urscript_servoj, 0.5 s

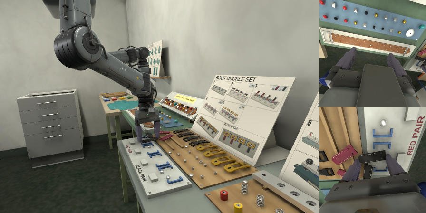R joints -9 19 -40 89 -23 -68 -34, 242 -112 826, 0 0 -100, -99 -15 0, 74. L joints -13 -2 9 113 3 -100 -12, 351 303 1002, 0 0 -100, 0 -100 0, 94. Torso joints 675. Base. Camera 28 -943 1130, 31 93 -20, 94 -33 -7
servoj([-0.1576, 0.3302, -0.6975, 1.5492, -0.4016, -1.1884, -0.5990]) # right
rq_move(55) # right
servoj([-0.2249, -0.0278, 0.1586, 1.9687, 0.0495, -1.7425, -0.2093]) # left
rq_move(0) # left
set_torso([0.675])
set_base([0.000, 0.000, 0.0000])

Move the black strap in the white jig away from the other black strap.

servoj([-0.2901, 0.4263, -0.6817, 1.7117, -0.3597, -1.1954, -0.5266]) # right
rq_move(79) # right
set_base([0.000, 0.000, -0.0001])
